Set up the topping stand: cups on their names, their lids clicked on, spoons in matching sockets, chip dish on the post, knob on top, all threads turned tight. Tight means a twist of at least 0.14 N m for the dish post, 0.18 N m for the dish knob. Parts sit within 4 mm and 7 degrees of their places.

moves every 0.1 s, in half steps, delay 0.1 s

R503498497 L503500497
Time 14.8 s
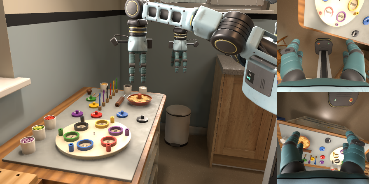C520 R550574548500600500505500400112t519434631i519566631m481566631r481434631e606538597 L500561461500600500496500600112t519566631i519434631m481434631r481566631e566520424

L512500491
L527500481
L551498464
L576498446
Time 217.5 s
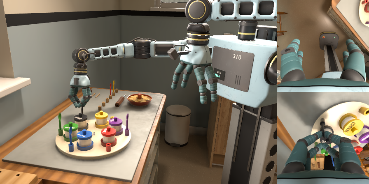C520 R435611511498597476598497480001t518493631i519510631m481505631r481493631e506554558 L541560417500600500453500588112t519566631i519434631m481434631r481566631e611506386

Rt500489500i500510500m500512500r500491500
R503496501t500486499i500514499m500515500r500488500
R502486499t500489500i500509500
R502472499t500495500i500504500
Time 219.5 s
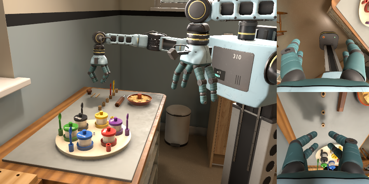C520 R450599570499600491598499480028t518478631i519522631m481521631r481479631e525550590 L541560417500600500453500588112t519566631i519434631m481434631r481566631e611506386

R537514633511502499500
R536518625511502499500
R530524607
R524530586508500498500
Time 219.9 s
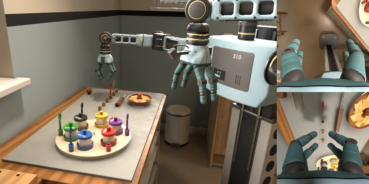C520 R455601592499600496598500480028t518478631i519522631m481521631r481479631e532550596 L541560417500600500453500588112t519566631i519434631m481434631r481566631e611506386

R518530558506500499500
R511528533
R507520515
R504512505
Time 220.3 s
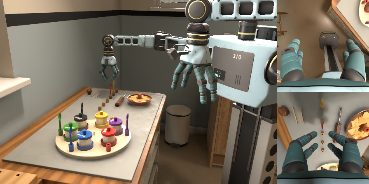C520 R458606604500600499598500480028t518478631i519522631m481521631r481479631e535550598 L541560417500600500453500588112t519566631i519434631m481434631r481566631e611506386

hold
hold
hold
hold
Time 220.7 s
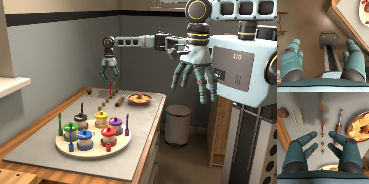C520 R458608605500600500598500479028t518478631i519522631m481521631r481479631e535550598 L541560417500600500453500588112t519566631i519434631m481434631r481566631e611506386

R502512499t500505500i500494500m500495500r500505500
R500526500
R500540500t500505500m500495500r500505500
R502546499501500502500t500505500i500494500m500495500r500505500
R502542499t500505500i500494500m500495500r500505500
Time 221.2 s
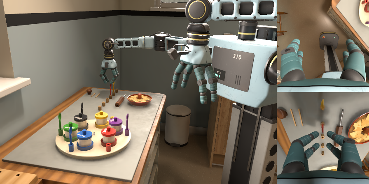C520 R458612605500600500598500479018t518483631i519517631m481517631r481483631e534551597 L541560417500600500453500588112t519566631i519434631m481434631r481566631e611506386

R504532498t500505500m500495500r500505500
Rt500505500i500494500m500495500r500505500
Rt500505500i500494500m500495500r500505500
R502500499t500505500i500494500m500495500r500505500
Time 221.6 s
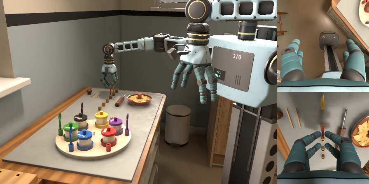C520 R458618605500600500598500479007t518489631i519511631m481512631r481488631e534551597 L541560417500600500453500588112t519566631i519434631m481434631r481566631e611506386

Rt500501500i500499500m500495500r500505500
Rm500495500r500505500
Rt500506497i500491496m500494497r500506497
Rt500511495i500483492m500488493r500512493
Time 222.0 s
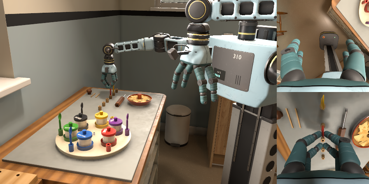C520 R458618605500600500598500479003t518490632i519509632m481507632r481493632e534551597 L541560417500600500453500588112t519566631i519434631m481434631r481566631e611506386

Rt500514493i500478488m500482489r500518489
Ri500479489
Rm500484491r500516491
R504492498
R504480498
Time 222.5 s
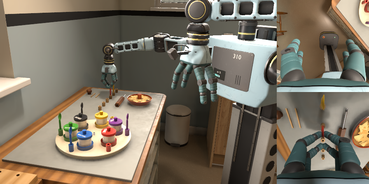C520 R458618605500600500598500479000t518492631i519508631m481505630r481495630e534551597 L541560417500600500453500588112t519566631i519434631m481434631r481566631e611506386

R504460498
R502438499
R504424480
R509422447
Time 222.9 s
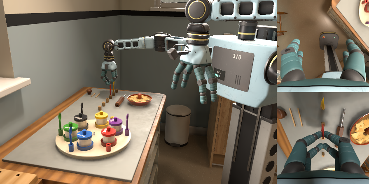C520 R458611605500600500598501479000t518492631i519508631m481505630r481495630e535551598 L541560417500600500453500588112t519566631i519434631m481434631r481566631e611506386

R511432409
R515450381
R516464363
R518476353
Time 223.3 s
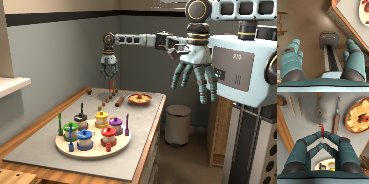C520 R459601590499600501598501479000t518492631i519508631m481505630r481495630e536550598 L541560417500600500453500588112t519566631i519434631m481434631r481566631e611506386

R517482351
R518484348
R518486348
R518486348e452496463 Le496500502
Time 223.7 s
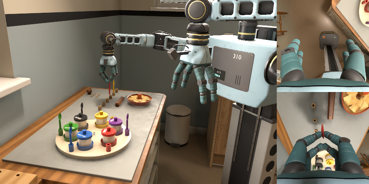C520 R462598567499600501598501479000t518492631i519508631m481505630r481495630e533550597 L541560417500600500453500588112t519566631i519434631m481434631r481566631e611506386

R518486348e449492455
R519484350
R519484350
R519484350
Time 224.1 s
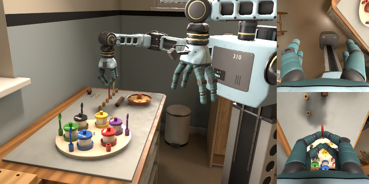C520 R464596542499600501598501479000t518492631i519508631m481505630r481495630e525549590 L541560417500600500453500588112t519566631i519434631m481434631r481566631e611506386

R517484351
R518484353
R518484353
R520484352
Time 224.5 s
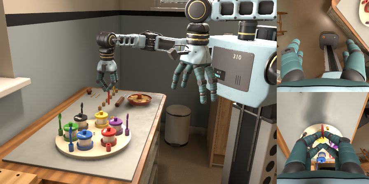C520 R466594518500600501598501479000t518492631i519508631m481505630r481495630e515548579 L541560417500600500453500588112t519566631i519434631m481434631r481566631e611506386

R519484350e450488391
R519484350e459484387 Le497502499
R517486351
R518486353
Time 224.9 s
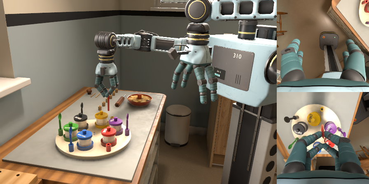C520 R469591494500600501598500479000t518492631i519508631m481505630r481495630e507546562 L541560417500600500453500588112t519566631i519434631m481434631r481566631e611505386

R518486353
R518490353
R518504357
R517524364
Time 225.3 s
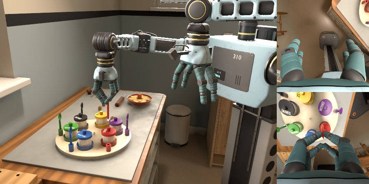C520 R471590470500600501598500479000t518492631i519508631m481505630r481495630e504544541 L541560417500600500453500588112t519566631i519434631m481434631r481566631e611506386

R514548388
R510566421
R505568454
R502558479
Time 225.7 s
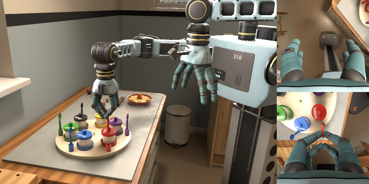C520 R473597452500600501598500479000t518492631i519508631m481505630r481495630e506546522 L541561417500600500453500588112t519566631i519434631m481434631r481566631e611506386

R500540496
R501524502
hold
hold
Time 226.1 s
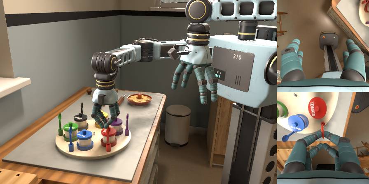C520 R473604450500600500598500479000t518492631i519508631m481505630r481495630e507550519 L541560417500600500453500588112t519566631i519434631m481434631r481566631e611506386

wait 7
R501500502
hold
hold
hold
R503502503499502498500
R505504502
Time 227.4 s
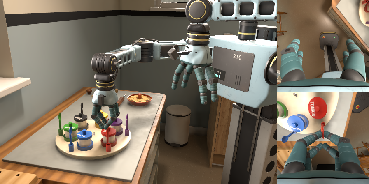C520 R473604450500600500598500479000t518492631i519508631m481505630r481495630e506550519 L541560417500600500453500588112t519566631i519434631m481434631r481566631e611506386

R505508502
R504512500
R503514501
R503512501
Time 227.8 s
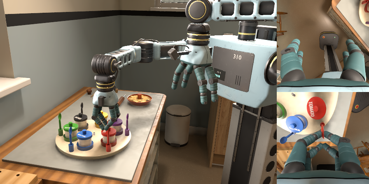C520 R474606450501600500598499479000t518492631i519508631m481505630r481495630e506551520 L541560417500600500453500588112t519566631i519434631m481434631r481566631e611506386

R503508501
hold
hold
hold
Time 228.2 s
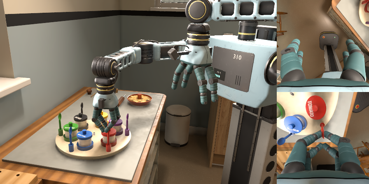C520 R474608450500600500598499479000t518492631i519508631m481505630r481495630e506551519 L541560417500600500453500588112t519566631i519434631m481434631r481566631e611506386

R501512502
R501524502
R502530504t500512495i500479488
R503528503
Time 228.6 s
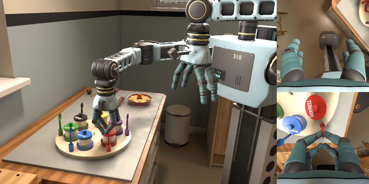C520 R474610450501600500598499479000t518492631i519508631m481505630r481495630e507552519 L541560417500600500453500588112t519566631i519434631m481434631r481566631e611506386

R503518501
hold
hold
hold
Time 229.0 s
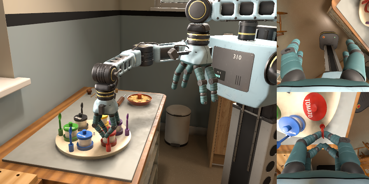C520 R474613450500600500598500479000t518492631i519507631m481505630r481495630e507554519 L541560417500600500453500588112t519566631i519434631m481434631r481566631e611506386

R502500504500498500500t500509496i500484492m500488494r500512494
R502500504500496500500t500503499i500494498m500496498r500504498
Rt500499500i500501500m500501500r500499500
Rt500497500i500503500m500503500r500497500
Rt500495500i500505500m500505500r500495500
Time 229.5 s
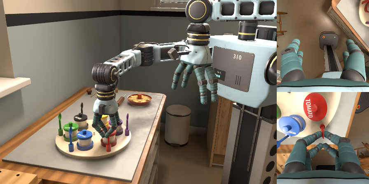C520 R474613450501600500598500480001t518491631i519508631m481506630r481494630e507554519 L541560417500600500453500588112t519566631i519434631m481434631r481566631e611506386

R503498501t500486499i500514499m500513500r500487500
R503488501t500488500
R503474501t500492500i500509500m500510501r500490501
R502452504t500498500i500503500
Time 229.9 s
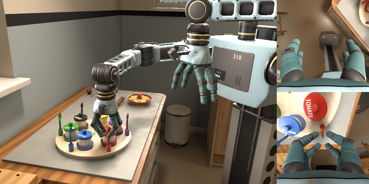C520 R474613450501600500598499480023t518480631i519518631m481516630r481484630e507554519 L541560417500600500453500588112t519566631i519434631m481434631r481566631e611506386

R501432511
R498426538m500502500r500498500
R497430574
R495450608
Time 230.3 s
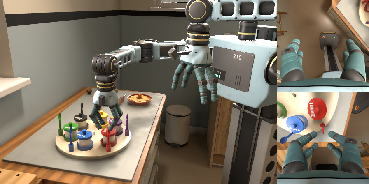C520 R473604452500600500598500480028t518478631i519522631m481521631r481479631e506550521 L541560417500600500453500588112t519566631i519434631m481434631r481566631e611506386

R492470631
R493488642
R493498647
R493504647
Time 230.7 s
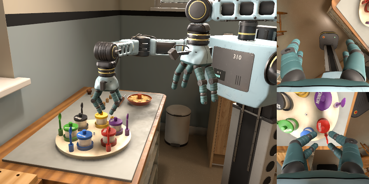C520 R472597470500600499598500480028t518478631i519522631m481522631r481478631e503548541 L541560417500600500453500588112t519566631i519434631m481434631r481566631e611506386

R493506647
R491506647
R491506647
R492506649e548498603
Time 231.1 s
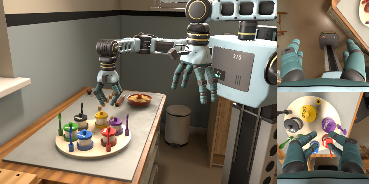C520 R470598494500600499598500480028t518478631i519522631m481522631r481478631e507549561 L541560417500600500453500588112t519566631i519434631m481434631r481566631e611506386

R493506647
R493504647
R495504646
R493504647
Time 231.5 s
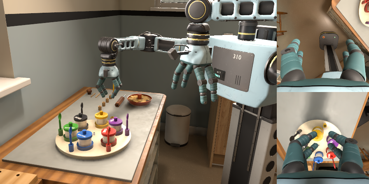C520 R469599518500600499598500480028t518478631i519522631m481522631r481478631e515549579 L541560417500600500453500588112t519566631i519434631m481434631r481566631e611506386

R492506645
R492506645
R494504644
R494504644
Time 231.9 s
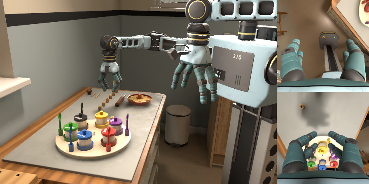C520 R467600541500600499598499480028t518478631i519522631m481522631r481478631e526550591 L541560417500600500453500588112t519566631i519434631m481434631r481566631e611506386

R494504644
R494504644
R494504644
R494504644503502501500
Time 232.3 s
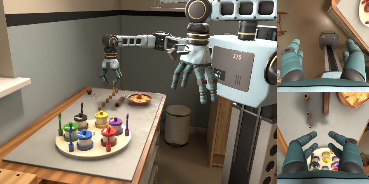C520 R465601565501600499598499480028t518478631i519522631m481522631r481478631e535550598 L541560417500600500453500588112t519566631i519434631m481434631r481566631e611506386

R492504645
R492504645
R493504642
R493506638501500502500
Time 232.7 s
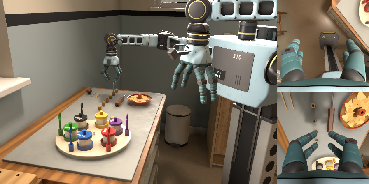C520 R464602589501600499598499480028t518478631i519522631m481522631r481478631e539550600 L541560417500600500453500588112t519566631i519434631m481434631r481566631e611506386

R492508631
R495512617
R496518597
R498520567
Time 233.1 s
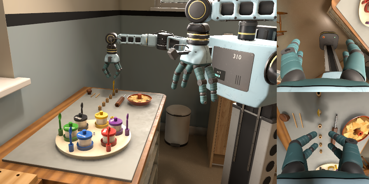C520 R462604611500600499598499480028t518478631i519522631m481522631r481478631e538550599 L541560417500600500453500588112t519566631i519434631m481434631r481566631e611506386

R499522540
R499518518
hold
hold
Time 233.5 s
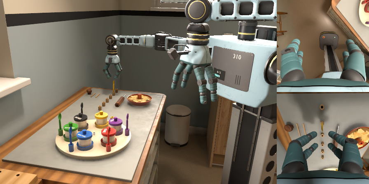C520 R462607620500600499598499480028t518478631i519522631m481522631r481478631e535550598 L541560417500600500453500588112t519566631i519434631m481434631r481566631e611506386

R502500499
hold
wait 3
R503496497
R504496494
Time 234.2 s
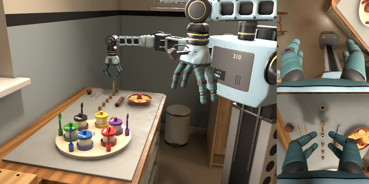C520 R461608620500600500598500480028t518478631i519522631m481522631r481478631e535550598 L541560417500600500453500588112t519566631i519434631m481434631r481566631e611506386

hold
R503498497
hold
hold
R503512501t500504500i500495500m500495500r500505500
